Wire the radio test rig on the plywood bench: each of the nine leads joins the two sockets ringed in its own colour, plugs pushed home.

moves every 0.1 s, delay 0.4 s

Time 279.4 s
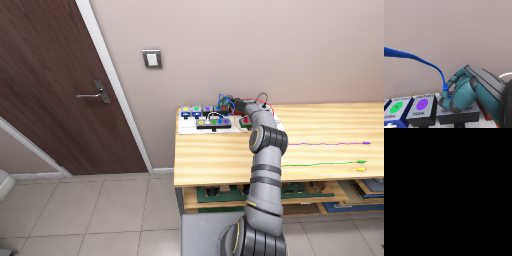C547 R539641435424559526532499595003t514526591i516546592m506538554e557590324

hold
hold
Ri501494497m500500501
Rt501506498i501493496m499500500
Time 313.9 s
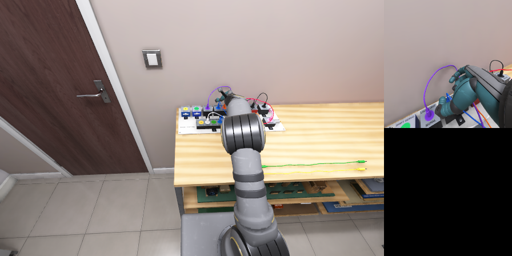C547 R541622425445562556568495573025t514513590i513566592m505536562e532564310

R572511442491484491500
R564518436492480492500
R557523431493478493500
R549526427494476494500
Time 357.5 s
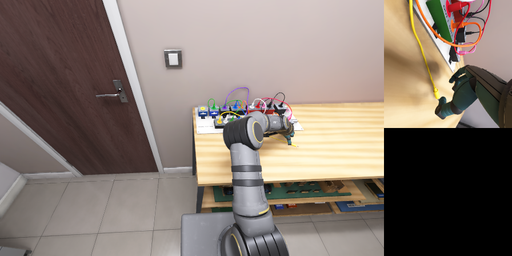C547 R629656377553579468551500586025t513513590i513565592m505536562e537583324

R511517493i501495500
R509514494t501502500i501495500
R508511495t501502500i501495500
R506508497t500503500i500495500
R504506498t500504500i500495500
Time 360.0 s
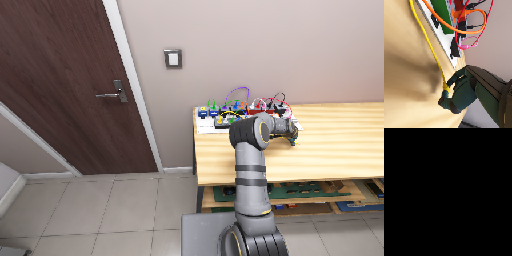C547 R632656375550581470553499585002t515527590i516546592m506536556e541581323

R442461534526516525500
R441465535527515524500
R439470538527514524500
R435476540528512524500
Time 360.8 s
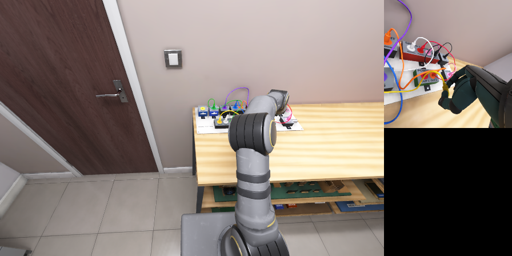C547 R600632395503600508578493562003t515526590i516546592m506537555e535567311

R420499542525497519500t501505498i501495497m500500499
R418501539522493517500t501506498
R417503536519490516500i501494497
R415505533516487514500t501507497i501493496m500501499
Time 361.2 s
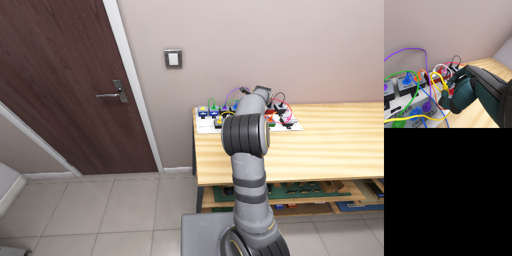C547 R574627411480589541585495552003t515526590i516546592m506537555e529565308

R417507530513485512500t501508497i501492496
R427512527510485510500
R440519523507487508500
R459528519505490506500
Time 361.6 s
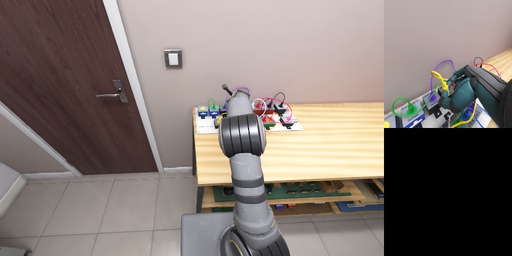C547 R552626423464574557583497556003t515527590i516546592m506537554e529566309

R473534515
R486535511
R493531508t501506497i500493496
R497522505501499501500t501504498i499496497
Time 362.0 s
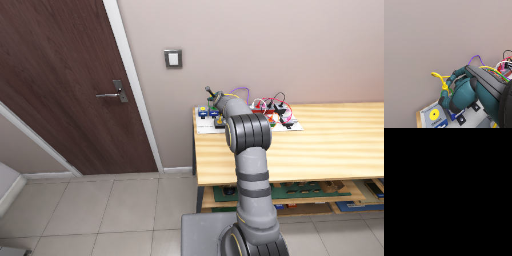C547 R527630432448562559574499567003t515527591i518546592m506538553e535570314

Rt501503499
Rt500504499i499495498m500499501
R501501500
hold
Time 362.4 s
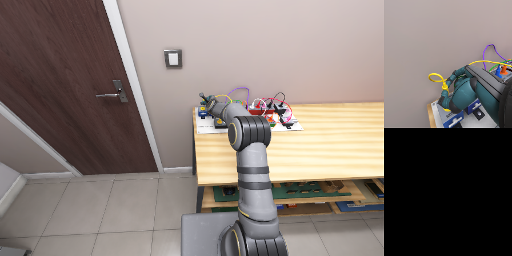C547 R520640436443559557571499571003t515527591i518546592m506538553e538578321

hold
R501504499
R501509499t500506498m500500501
R501512499
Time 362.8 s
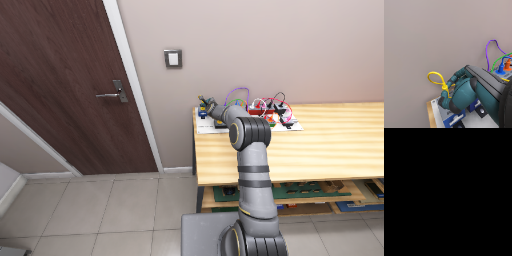C547 R520643437442558557570499571003t515526591i516546592m506537554e540580322

R501511500
R501508500
hold
hold
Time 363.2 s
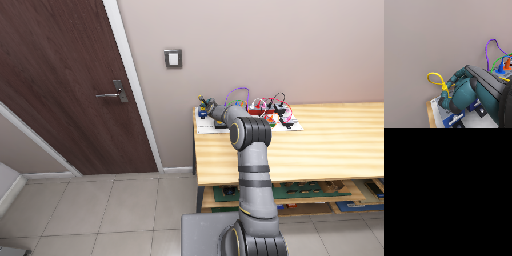C547 R520644436442558557570499571003t515526591i516546593m506537554e541580323

Ri501494497
Rt500507497i501494496m500500499
Rt500508497i501493496
Rt501511495i502490494
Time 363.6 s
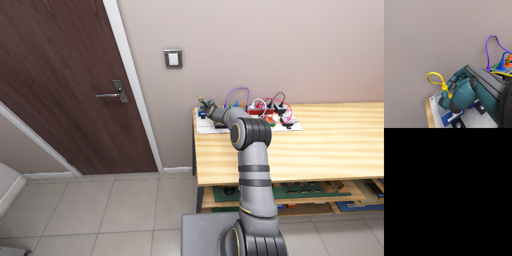C547 R520647436442558558570499571003t515526591i516546593m506537555e541582324

Rt502518491i503484489
R500501500t503525484i505478482
R500504500t504526482i506477480
R500506500m500501499
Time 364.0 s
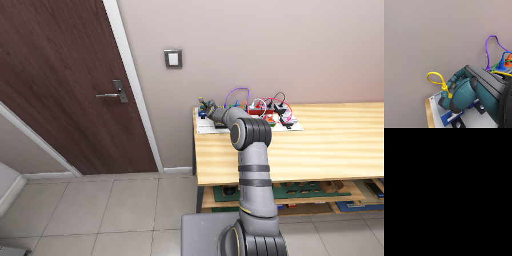C547 R520647436442558558570499571003t515526591i516546593m506537554e541582324

R501509500i506477479
R500510500t504527481
R500510500
R500512500
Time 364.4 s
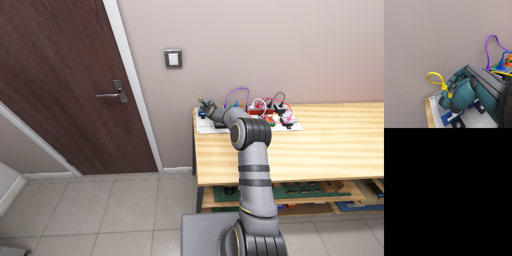C547 R520647437442558558570499571002t515527592i516545593m506537554e541582324

hold
hold
hold
hold
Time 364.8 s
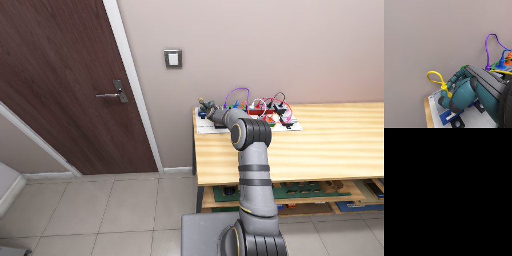C547 R520649437442558558570499571002t516527592i516545593m506538553e542583325

hold
R499502500t501525484i505480483
R500497499t499510494i501496494m500499504
R504488496t497491501i498517500m500500505
R509477492t496483500i497524500m500499505
R514462488t496480501i497527501
R515453484500499499500t498486500i498521498m499500504
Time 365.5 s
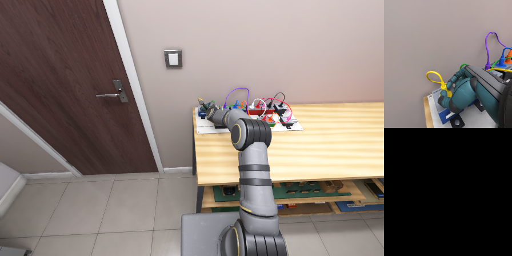C547 R520650437442558558570499571002t517527592i516545593m506538553e542584325

R513445476498494497500t500494500i499514498m499500504
R509442467496487495500m500500503
R504447456493479491500t500500499i500501500
R501455447491474487500i501494501
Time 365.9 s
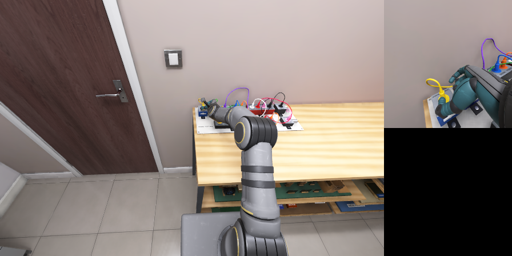C547 R523643434442558557570499571030t513511592i513569593m506537559e543579322

R506460437488480482500i501492502
R515461432486490479500
R524464434485506480500
R531467442486518483500
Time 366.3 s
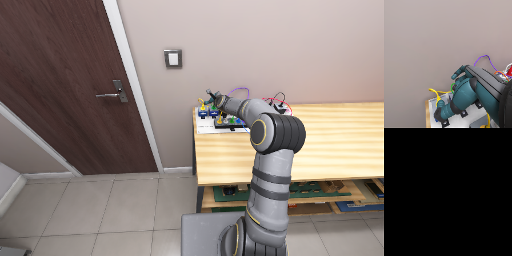C547 R525626424439564547560499580037t513508592i512578591m505537562e548567311

R531473455490523487500i500499500
R528479468493522491500
R519487482496515494500
R511493492
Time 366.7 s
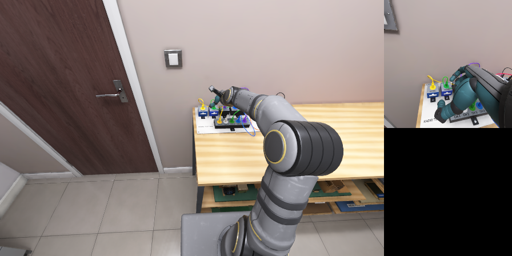C547 R529616403450581531552499586034t512508591i513571593m505537562e546555294

hold
hold
hold
hold
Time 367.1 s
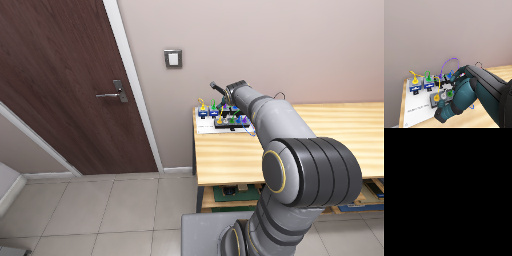C547 R537610393464587534568500573033t512508591i513571593m505537562e540551281

hold
hold
hold
hold
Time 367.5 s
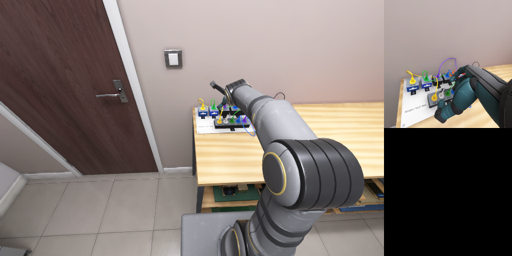C547 R538609393466588534570500572033t512508591i513571593m505537562e540551280

hold
hold
hold
hold
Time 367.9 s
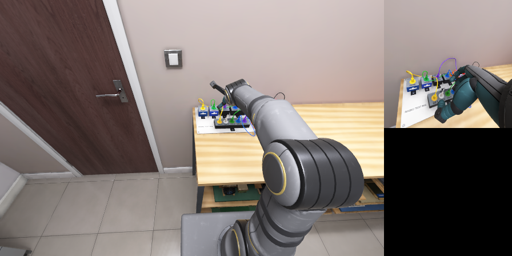C547 R538609393466588534570500572033t512508591i513571593m505537562e540551280

hold
hold
hold
hold
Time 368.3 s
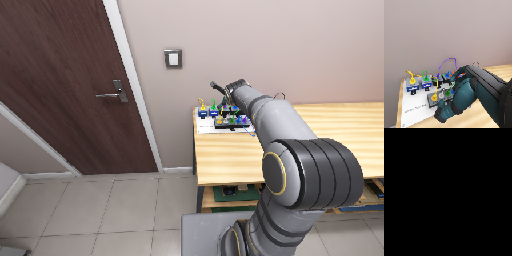C547 R538609393466588534570500572033t512508591i513571593m505537562e540551280

done
